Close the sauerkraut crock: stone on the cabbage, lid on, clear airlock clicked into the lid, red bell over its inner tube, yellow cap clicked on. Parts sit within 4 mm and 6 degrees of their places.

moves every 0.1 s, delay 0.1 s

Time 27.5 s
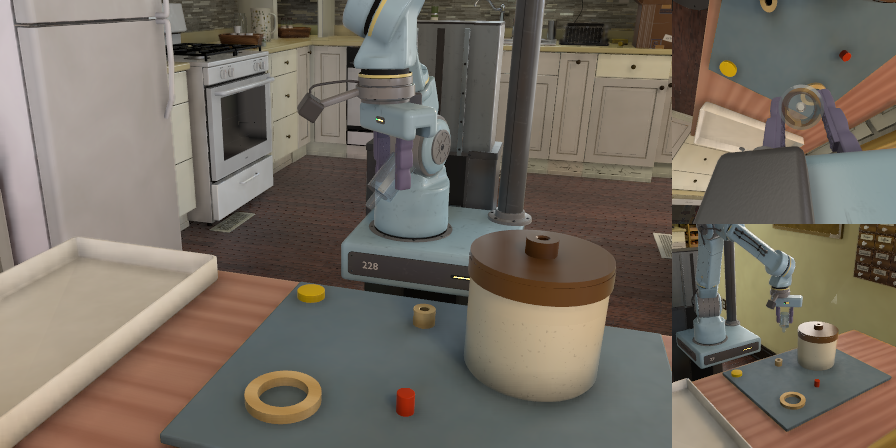C519 R516555441506600500543497410033e515476519

R518494495500514488500
R521495495500514488500
R523497494500514488500
R525498493500515488500
R527500493500515488500
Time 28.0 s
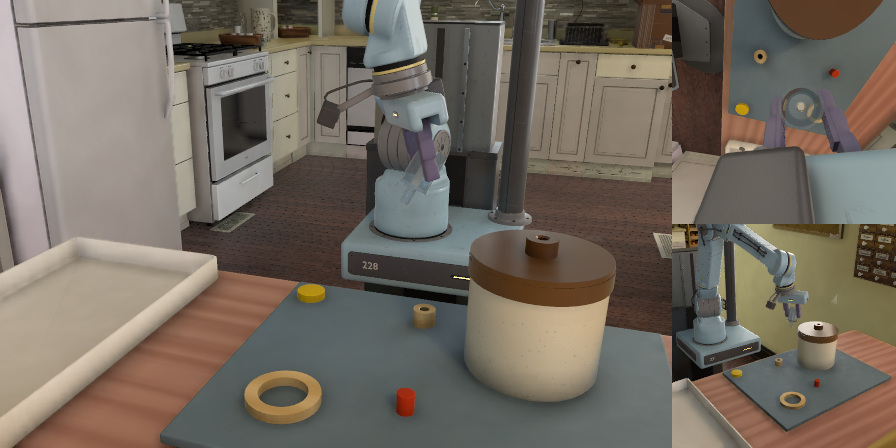C519 R527552438528596496516491402033e514477518

R529502492500514488500
R530503491500514488500
R529503491500515488500
R529503491500515488500
R529503491500514488500e506500496
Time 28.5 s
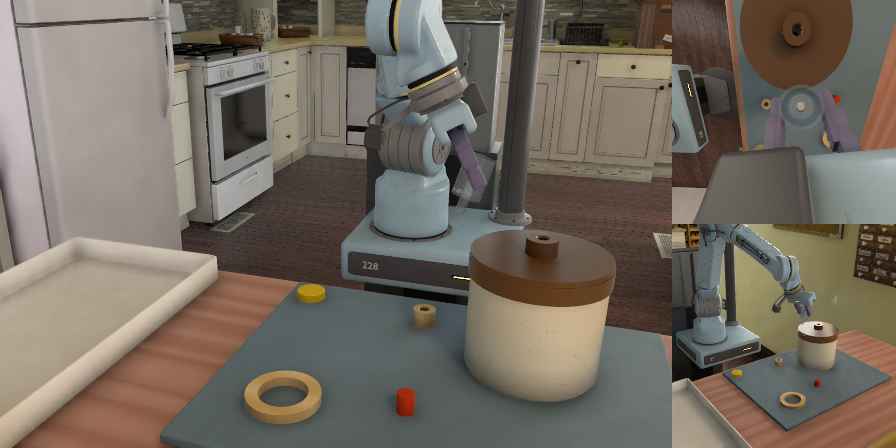C519 R543553433547587486485492401033e514477517

R529503491500514488500
R529502491500514489500
R529502491500514489500
R526502492500513489500
R518502494500510492500
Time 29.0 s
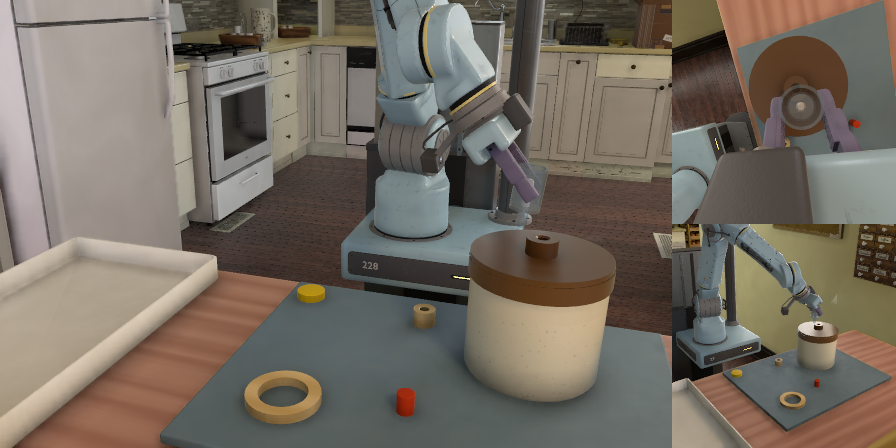C519 R559555428559576472459499409033e517478514

R511501497500506495500
R506500499
hold
R500500500500500500500
hold
R500501500
R500505499499500499500
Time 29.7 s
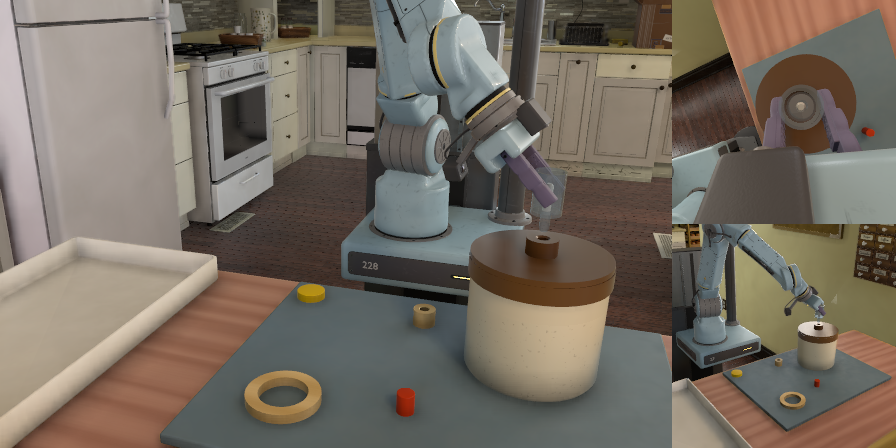C519 R564555427561572468451502413033e517478514

R499510499498500499500
R499513499
R500513500
R500512500
R499511500
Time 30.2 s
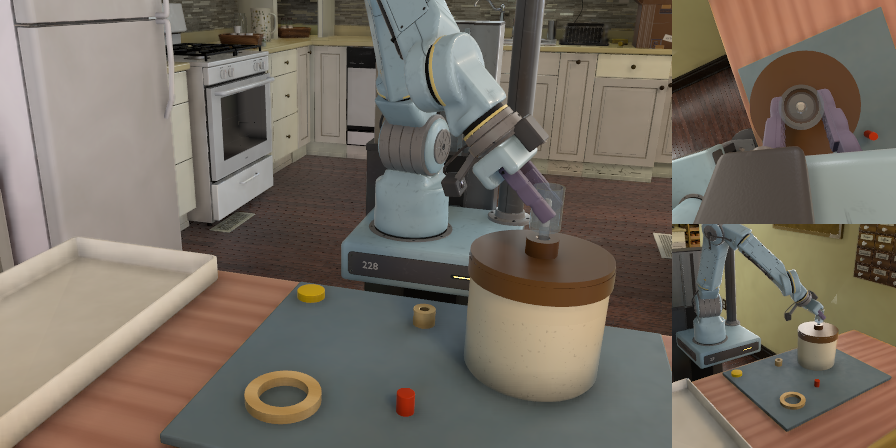C519 R564560426562571466451501413033e514480511

R500510499
R500512500501500500500
R500515500
R500518499503500501500
hold
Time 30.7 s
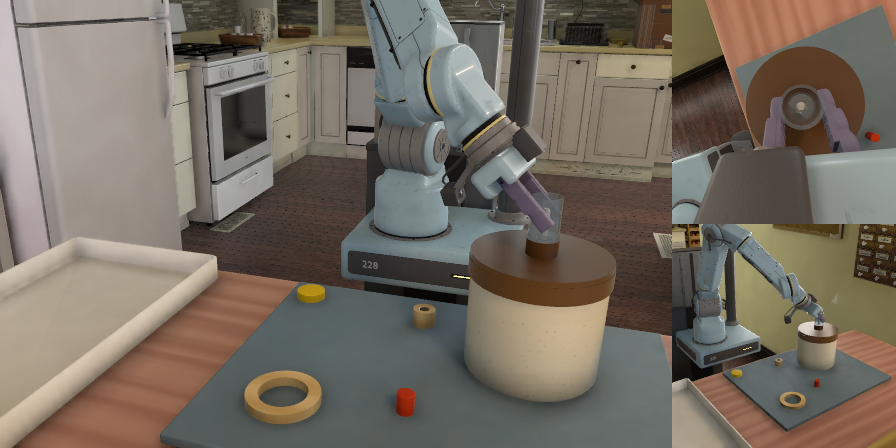C519 R564563426562570465451500413033e513481510

R500518499
hold
hold
R500513500503500500500
R500508500
R500503500
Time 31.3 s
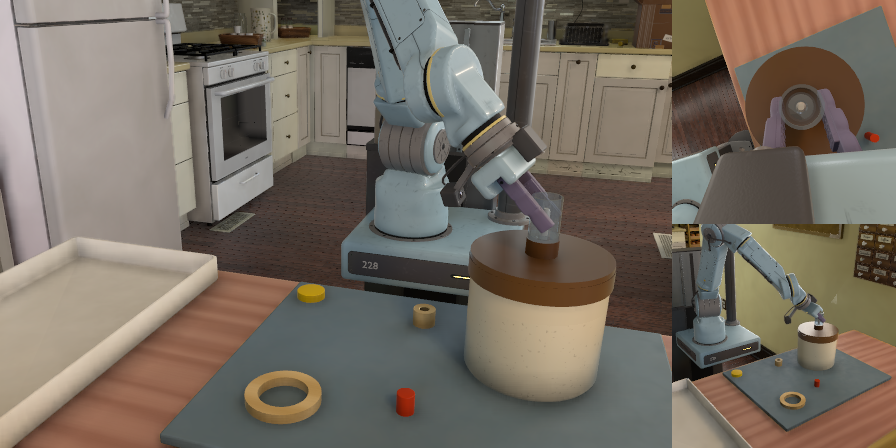C519 R564563426562570465452499413033e512481510

R500499500502500500500
R500498500
hold
hold
hold
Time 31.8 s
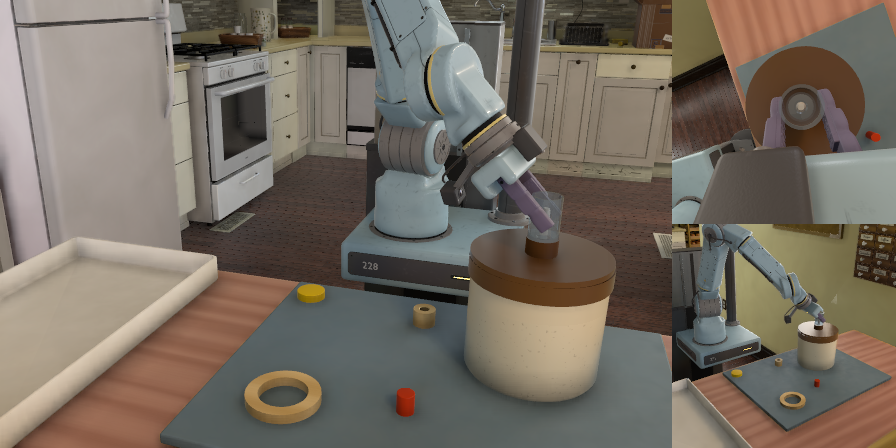C519 R564563426562571466452501413033e513481510

R500500500
R500501500500500500514
hold
R500501500
hold
R500500501
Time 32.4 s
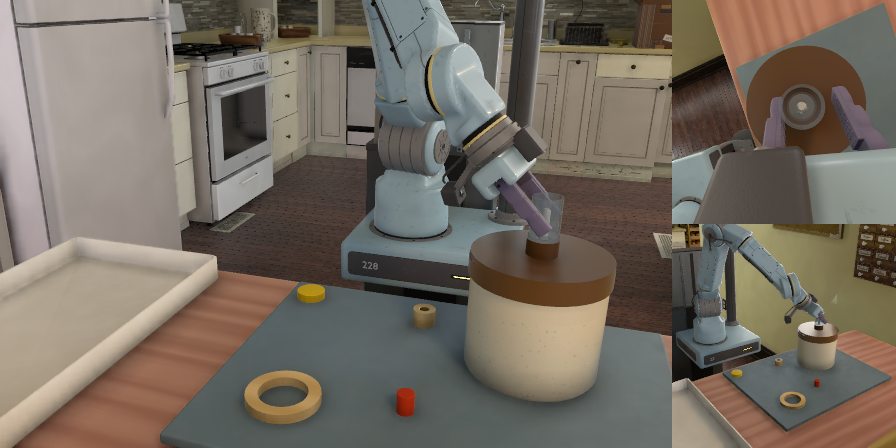C519 R564563426562571466452501413047e513481510

R497493502
R495484504
R490471508
R486461509501501500488
R480465501503505502500
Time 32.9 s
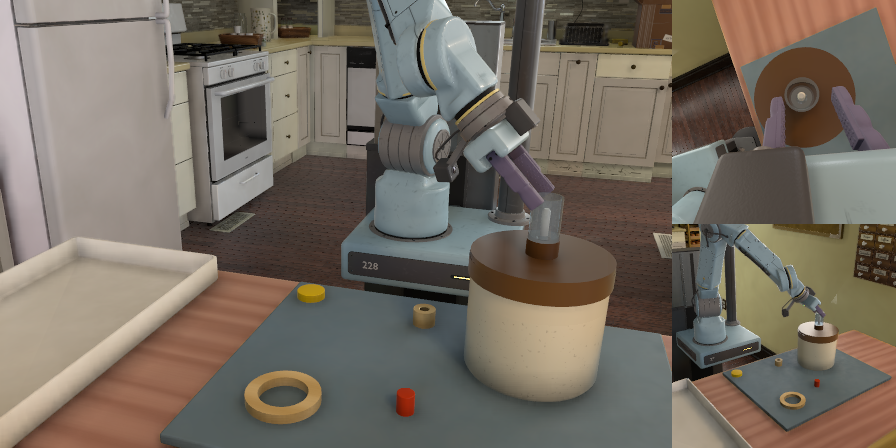C519 R560553429562571466451501413047e515478515

R475476489506508504500
R473491480509511505500
R474504477510514506500
R478517479510514506500
R481527483510514506500
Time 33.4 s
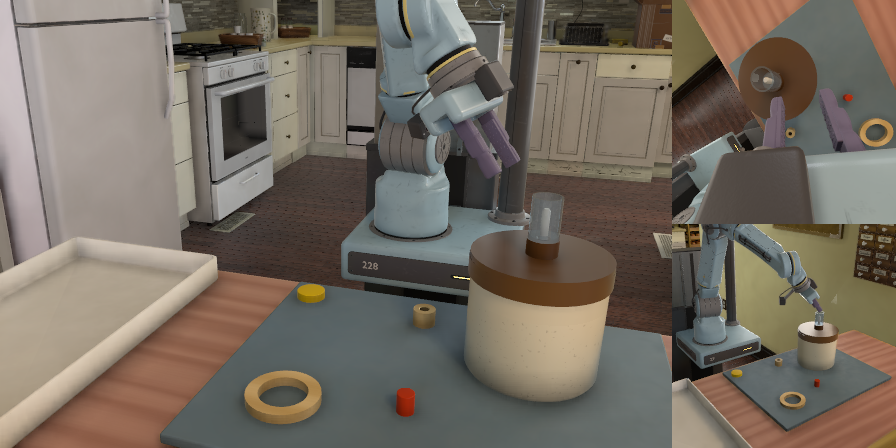C519 R547547421549581466435508425035e519476517

R483532484510514506500
R484534485510515506500
R483535486510514507500
R483535486510514507500
R484535486510514506500
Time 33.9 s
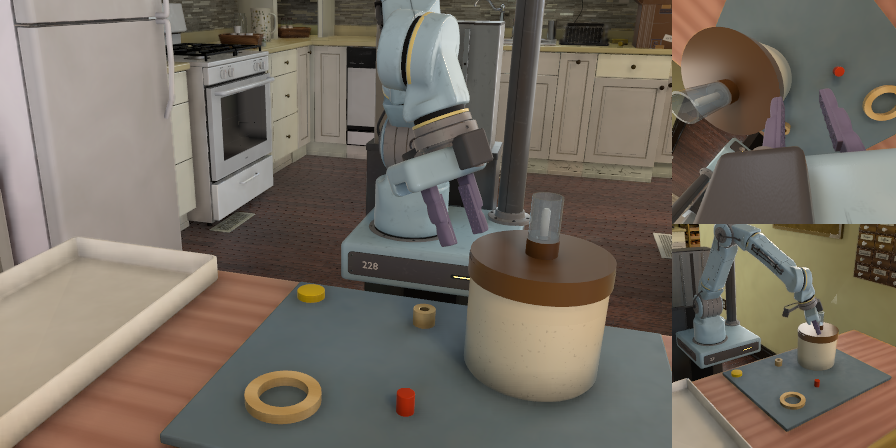C519 R537565413530591473416512447035e521483503

R484534486510514506500
R484534486510514507500
R484535486510514507500
R484534487510514506500
R484534487510515506500
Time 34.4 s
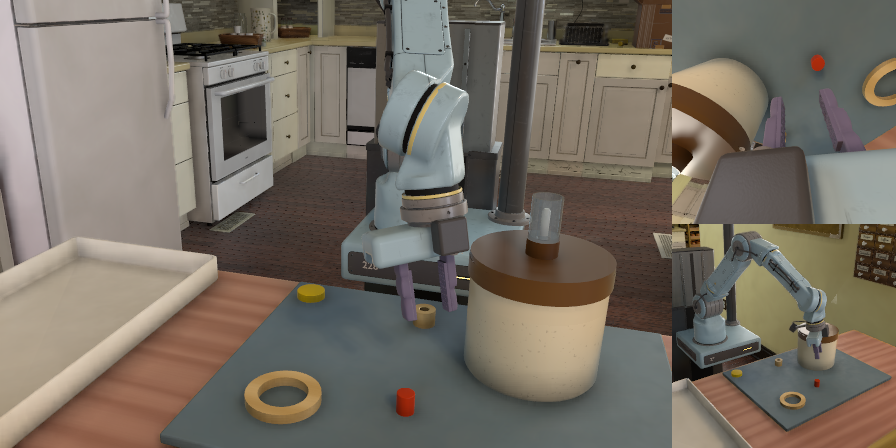C519 R528584405513598486404509473035e526494487

R487533489509514506500
R490532492509512506500
R493525496507509505500
R497516498504506503500
R499507500502503501500
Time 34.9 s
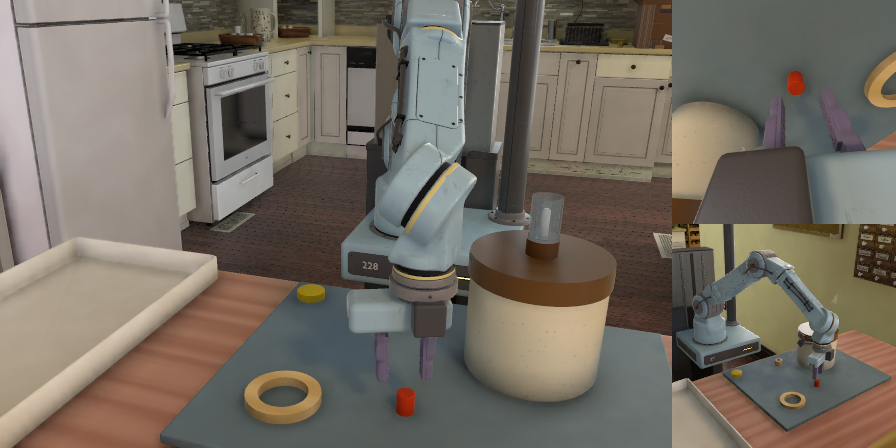C519 R523600401501600500400501496035e531510473

hold
hold
hold
R500505501
R499510501
R498512501
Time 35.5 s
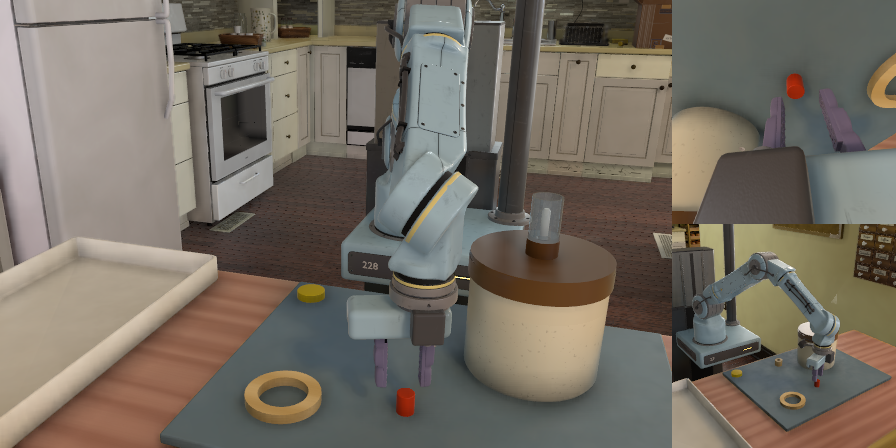C519 R523602401501600502400501498035e531511472

R498510501
R499506500
hold
hold
R500500500500500500483
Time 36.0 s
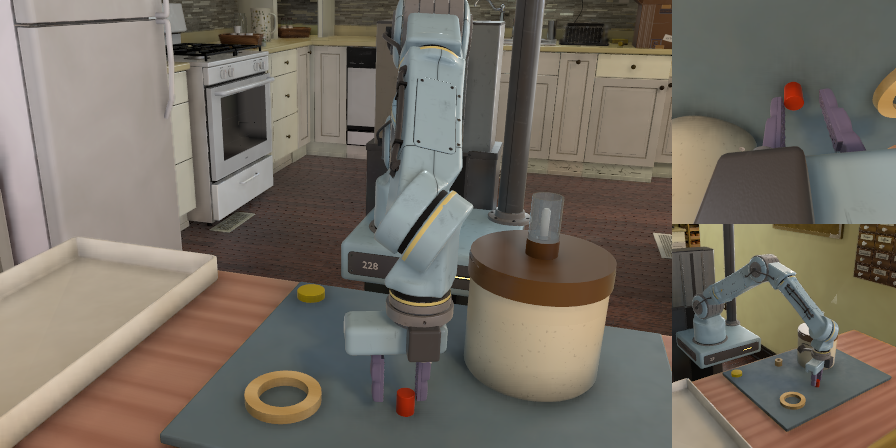C519 R522607401501600502400501498035e531513471

hold
hold
hold
R500500500500500500497
hold
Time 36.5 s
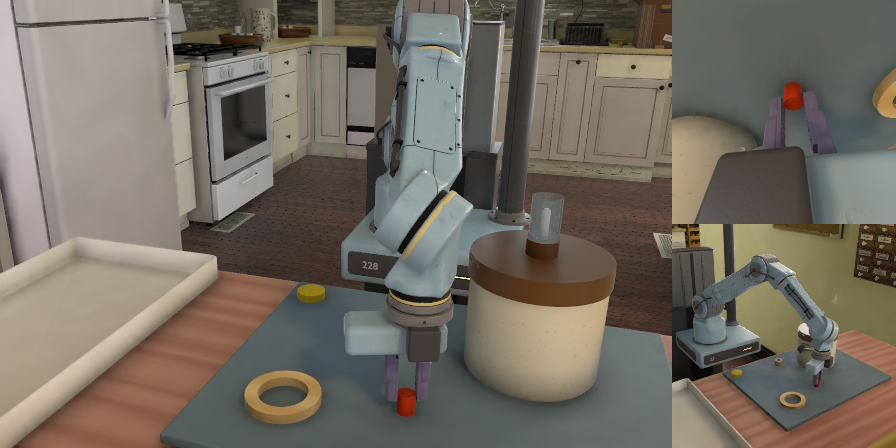C519 R522607401501600502400501498020e531513471

hold
hold
R500492500
R501483501
R506471504
R511461506500499500500
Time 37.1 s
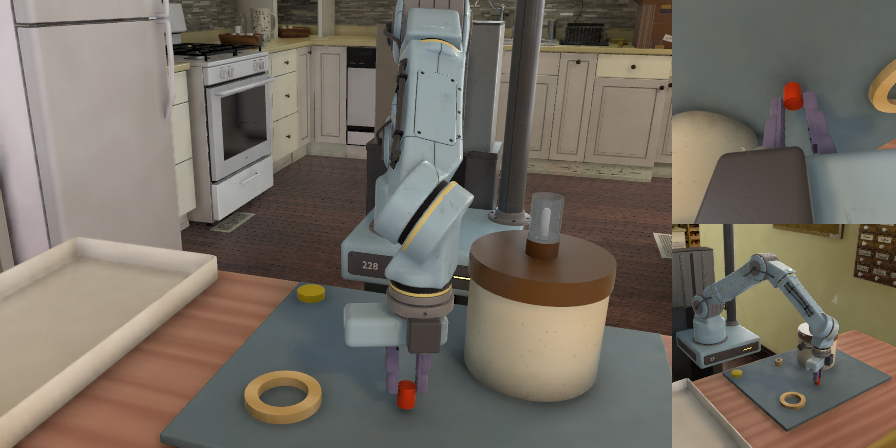C519 R522603401501600502400501498020e531511472

R515455509500498500500
R517455511500497500500
R520454511500497500500
R520454511501498500500
R519455511501498500500
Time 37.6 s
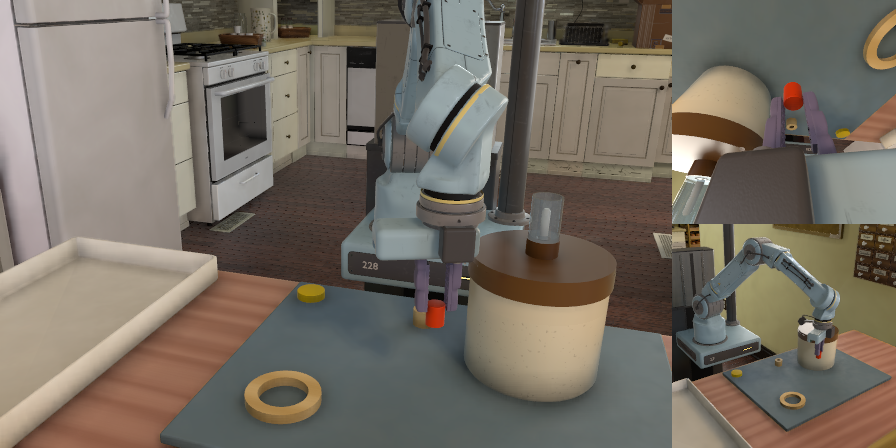C519 R530579406501600501400501494020e536498482

R519455512500497500500
R520455512500497500500
R522457512500498500500
R528465515500497500500
R534473520500497500500
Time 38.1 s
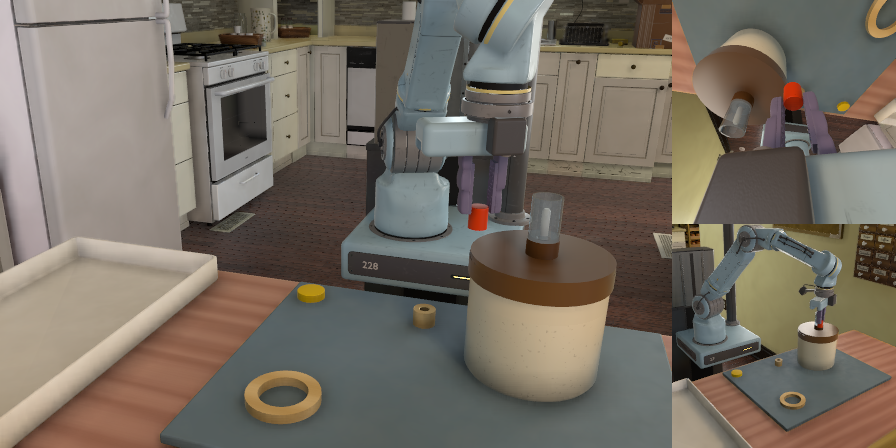C519 R542554413501600501401501489020e541488493

R539487522501497500500
R537500521501497500500
R528506515
R518506511500499499500
R508504505
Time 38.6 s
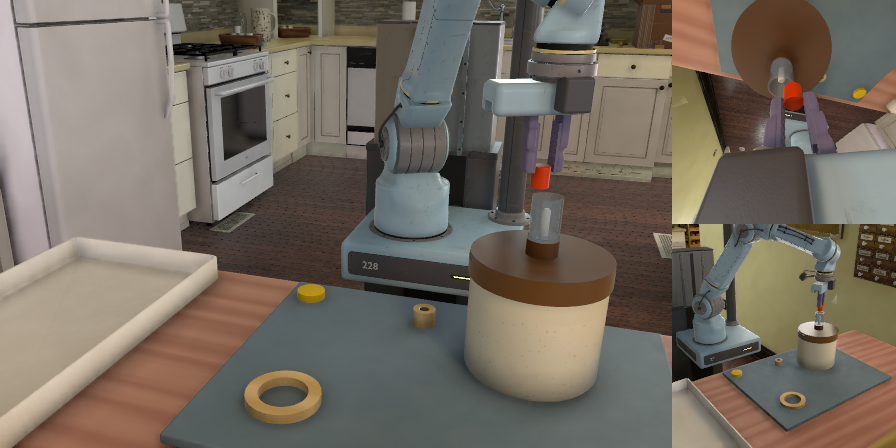C519 R560548423500600502401501484020e547482502

hold
hold
R500500499
R500501499
R501504499
R501509498499500501500
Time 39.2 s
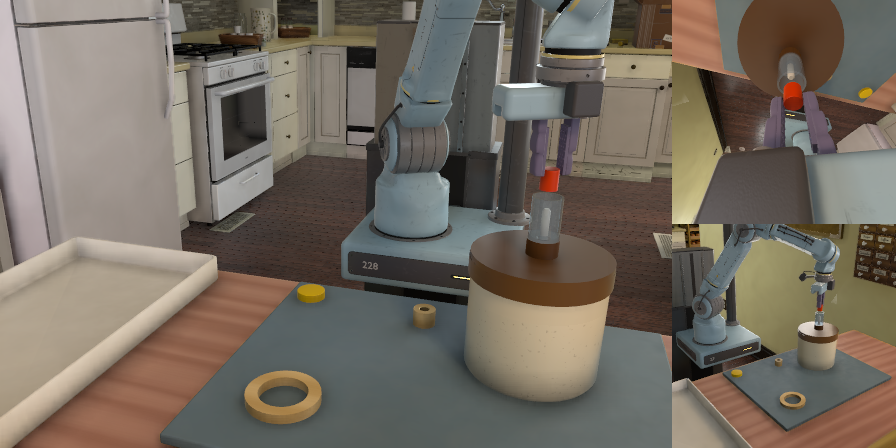C519 R562549424501600502401501484020e548482503

R501511499
R500511500500500500500
R500510500
R500508500e504501499
R500504500
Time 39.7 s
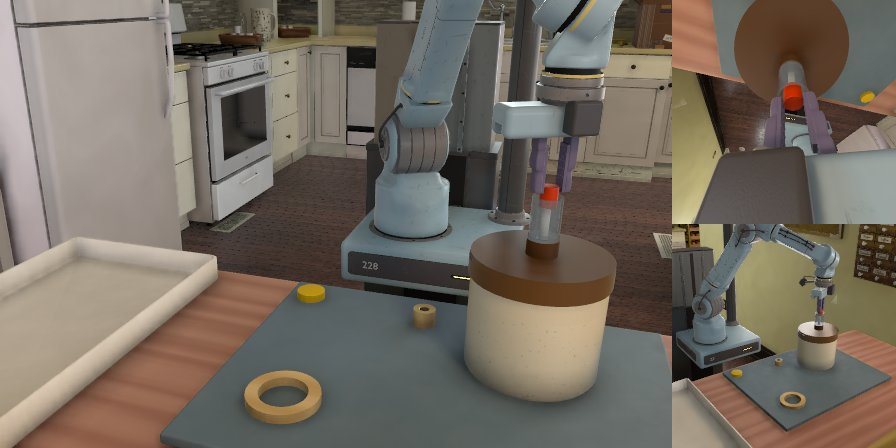C519 R563554424501600501401501484020e548483502

hold
hold
hold
R500500500500500500505
hold
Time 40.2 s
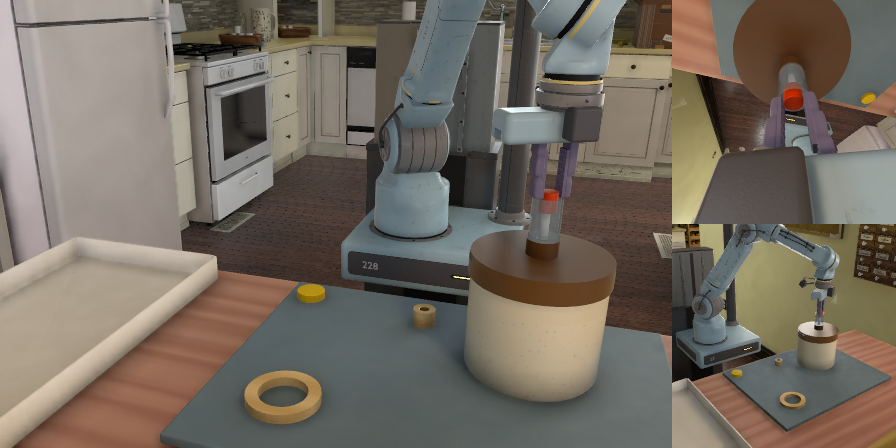C519 R563555424501600501401501484020e549483502

hold
hold
R500496501500500500532
R499489502
R490491508500501500500
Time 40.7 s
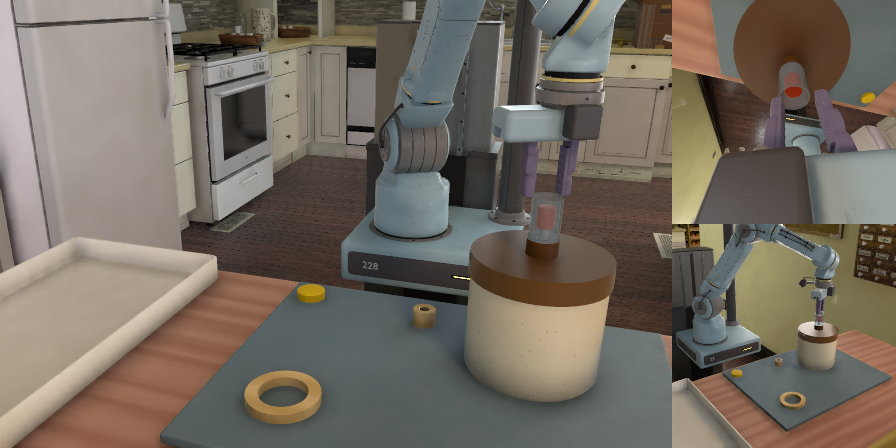C519 R563554424501600501401501484037e549483502

R474504519500503500500
R463515526500505500500
R461520529500506500500
R461523529500505500500
R461525528500505500500
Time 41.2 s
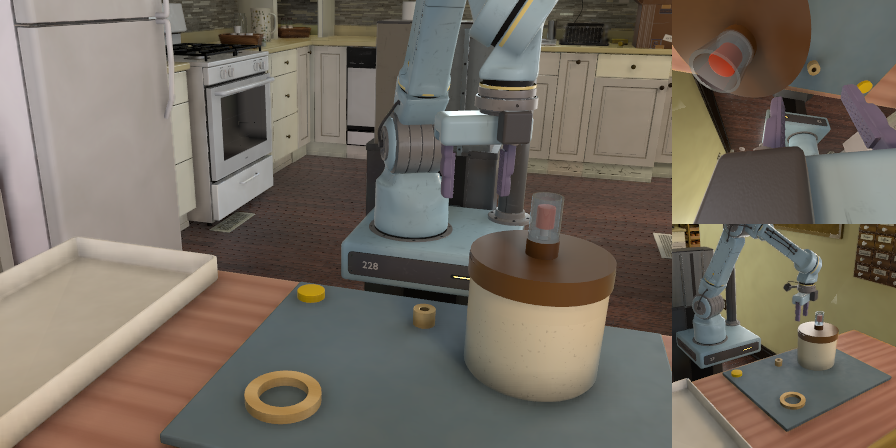C519 R546560436501600501400501491057e543477511

R463527527501505500500
R463529527501505500500
R463530527500505500500
R465530526500505501500
R465530526500505501500
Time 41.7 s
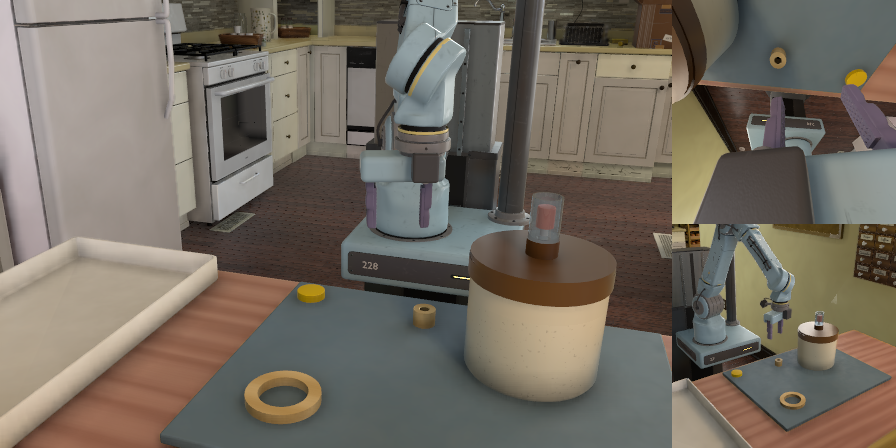C519 R526575451501600501400501501057e536475516

R463531527500506500500
R463530527500506500500
R464530526500505500500
R465531525500505500500
R467532523500505500500
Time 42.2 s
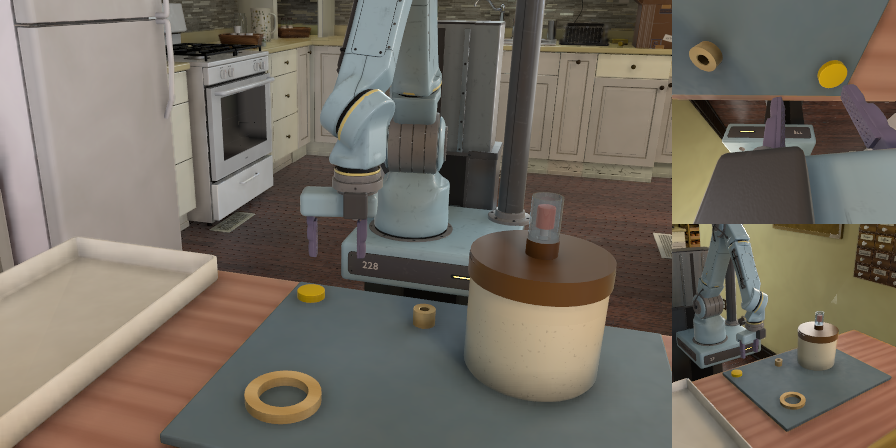C519 R506592466501600501401501511057e528476513

R477529517500504501500
R488523509501503501500
R497514502
R499507500500501500500
hold
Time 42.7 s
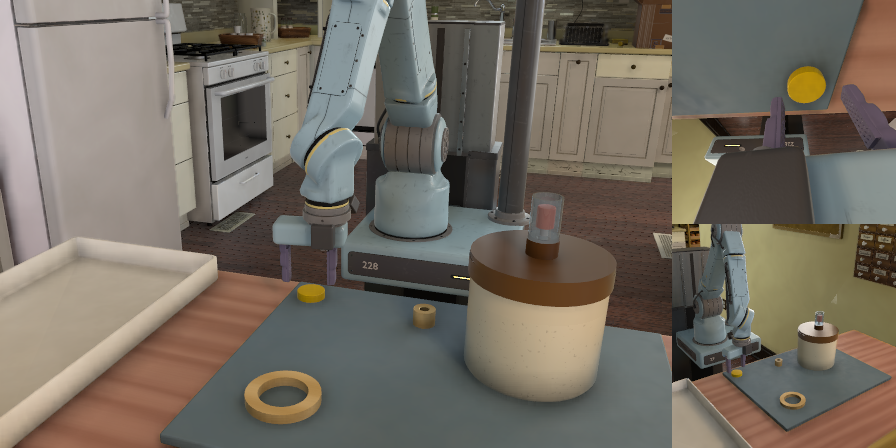C519 R497604472501600502401501517057e519482506

hold
hold
hold
R499505500
R498511500
R498513500
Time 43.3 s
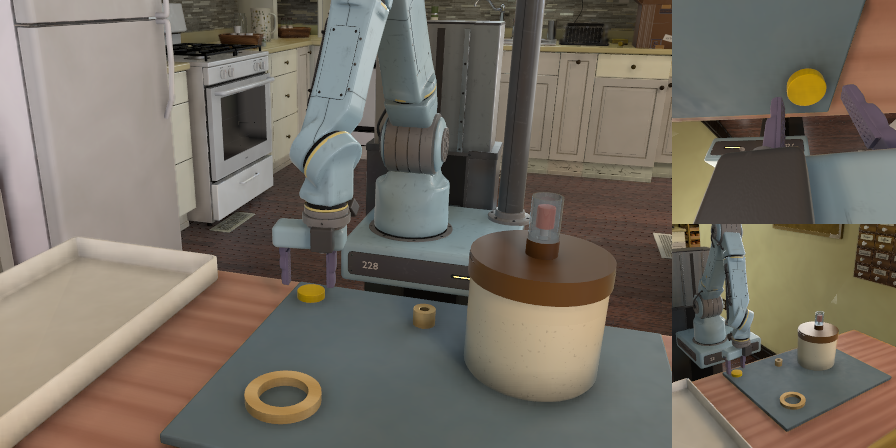C519 R497606472501600502402501518057e518482505

R498512501
hold
R499502500
hold
R500500500500500500460
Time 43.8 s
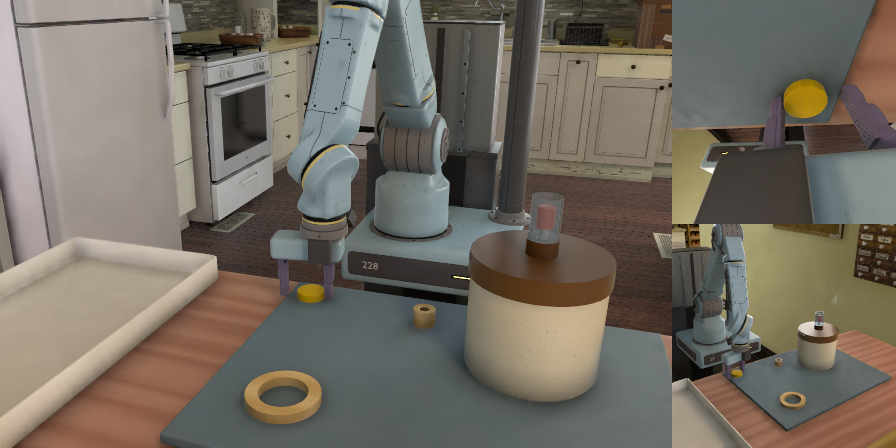C519 R496610472501600502402501518057e516485502

R500500500500500500460
R500500500500500500460
R500500500500500500460
R500500500500500500490
R500500500500500500490
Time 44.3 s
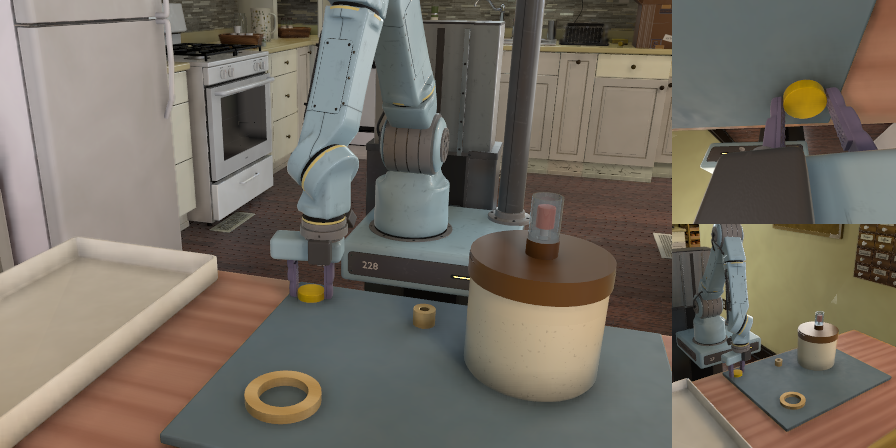C519 R496610472501600502402501518041e516485502

R500500500500500500490
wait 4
R500492500
R502483499
R510473493500498500500
R518466487500497500500
R527463482500496500500
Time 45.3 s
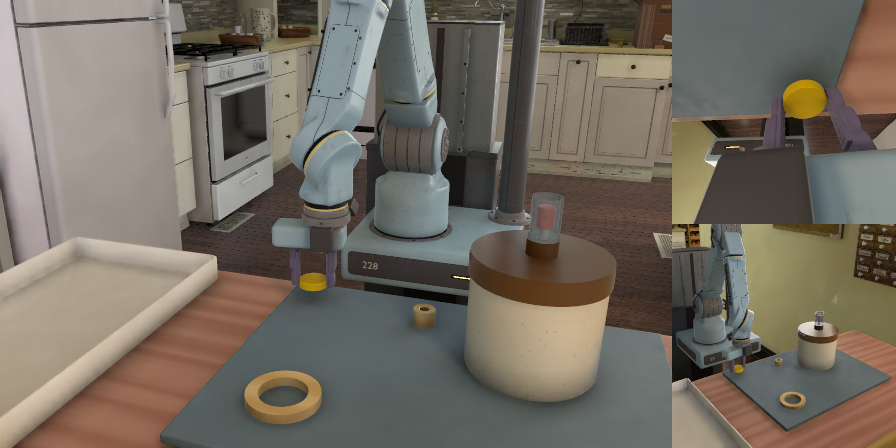C519 R498603471501600501401501517041e519481506

R530464479500496500500
R531465479500495500500
R532465479500495500500
R532465478500495500500
R531465478500495500500
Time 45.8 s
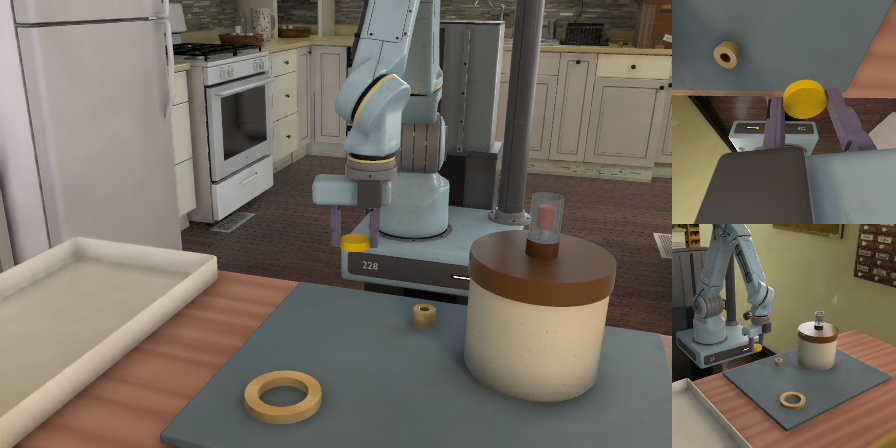C519 R514583460500600501400500508041e532475516

R532464478500495499500
R532465478500496499500
R532465477500496500500
R531466478500495500500
R533468477500495500500
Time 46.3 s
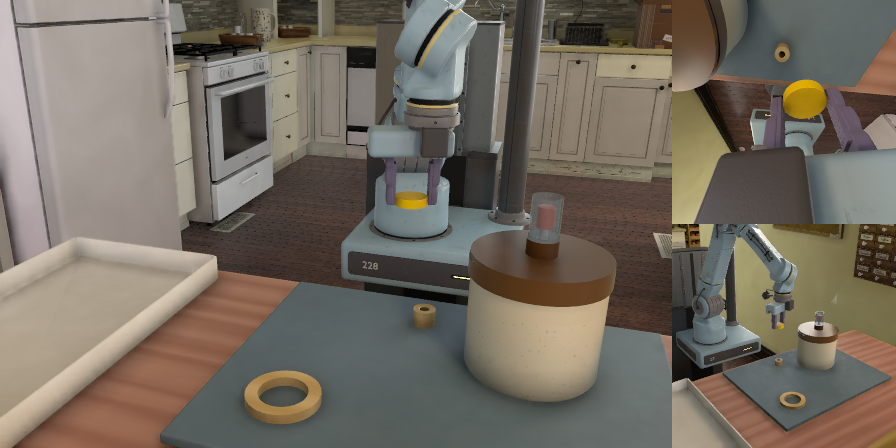C519 R531563448500600501400500499041e538473519

R536472475500495500500
R539480473500495499500
R539489472500495499500e516511477
R540497471500494500500
R539504473500495500500
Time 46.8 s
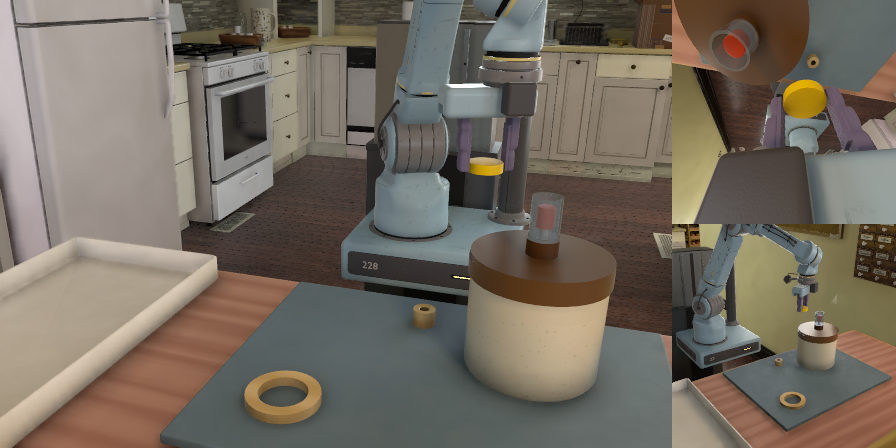C519 R551550434501600502401501490041e544477512

R528507480500497500500
R517507488500498500500
R508504495
hold
hold
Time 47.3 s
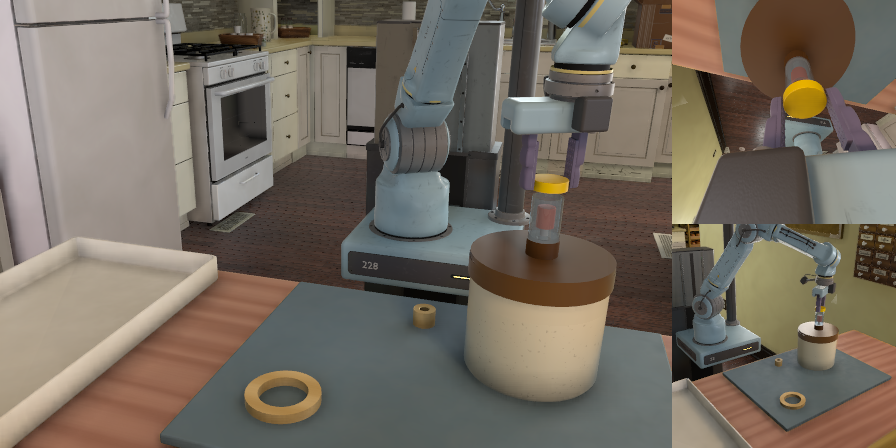C519 R565553424500600502401500484041e550483502

hold
hold
R500504500500500499500
R500509500
R500511500
R500511500
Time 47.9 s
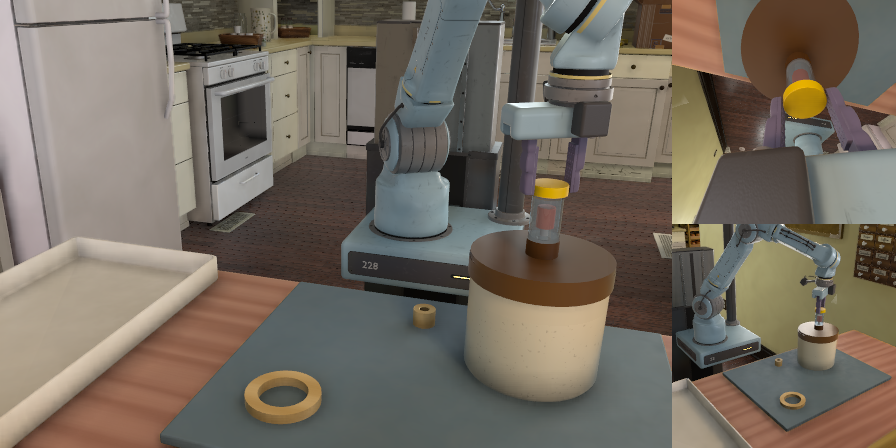C519 R565555424501600502401501484041e550483502

R500510500
R500512500501500499500
R500515499
R500518499
R500518499502500498500
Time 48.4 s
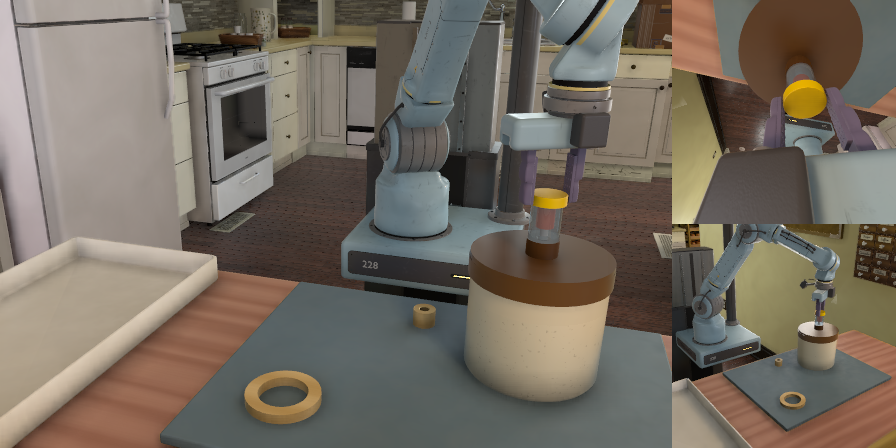C519 R565557424501600501401501484041e550483501

hold
hold
hold
R500509500501500499500
R500505501
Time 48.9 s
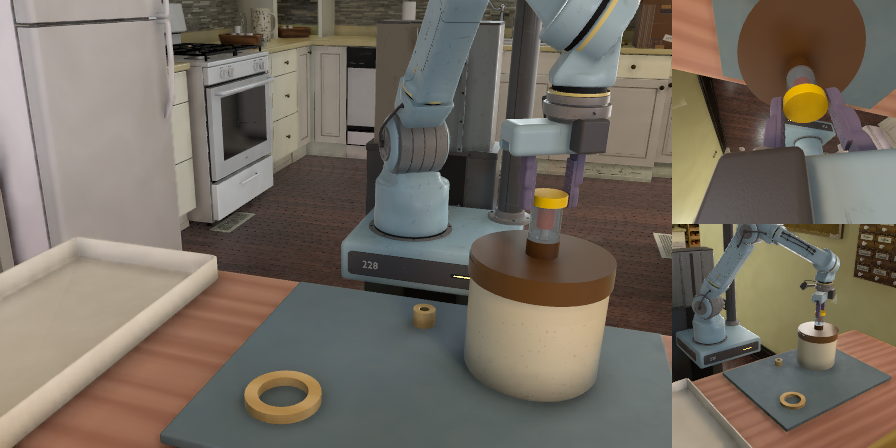C519 R565559424501600502401501484041e550484501

R500502501500500499500
R500499501500500500500
R500498501500500500500
hold
hold
hold
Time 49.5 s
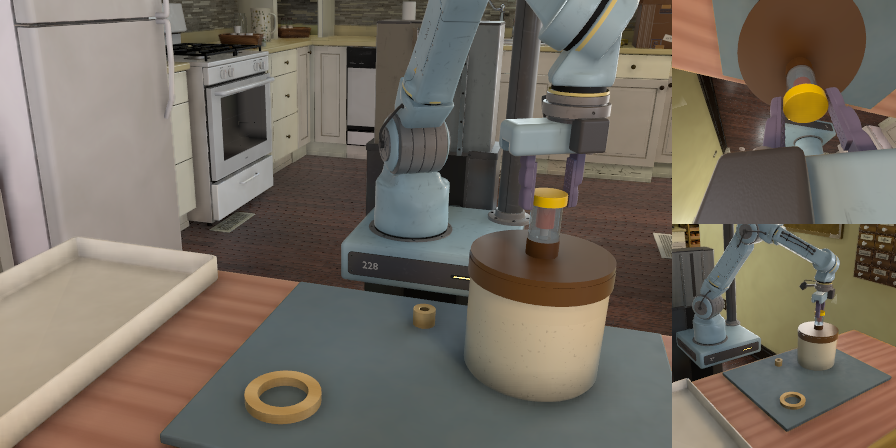C519 R565559425501600502401502484041e550483501

R500499500
R500500500500500500514
R500501500
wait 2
R499500500
R500495500
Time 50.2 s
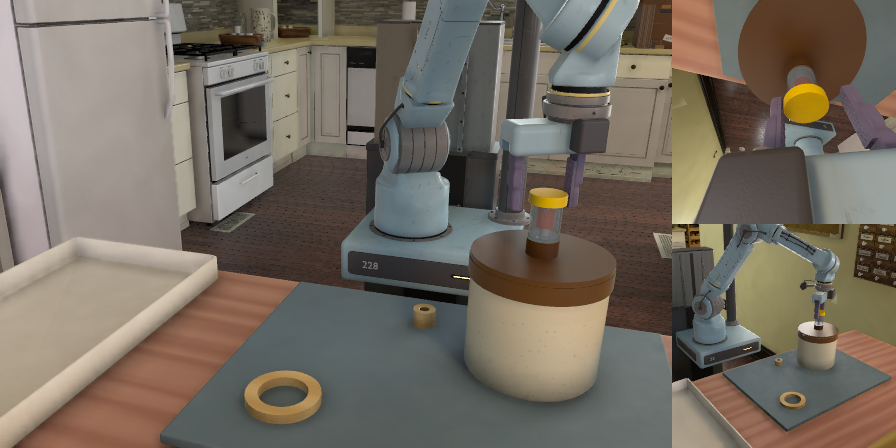C519 R565559425501600502401502484055e550483501

R502488502499500500517
R502479510
R500474520
R496476531
R493480538
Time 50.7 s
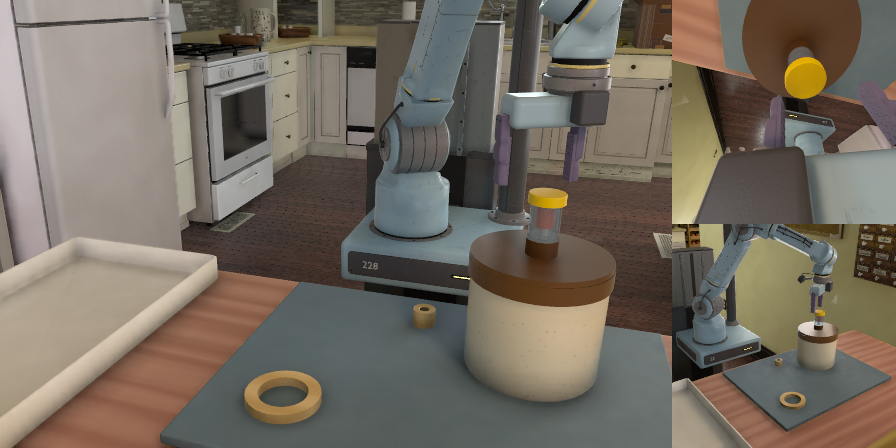C519 R566550429501600501401501484072e549480507

R492482538
R493484535
R495489526
R497493516
R499497507
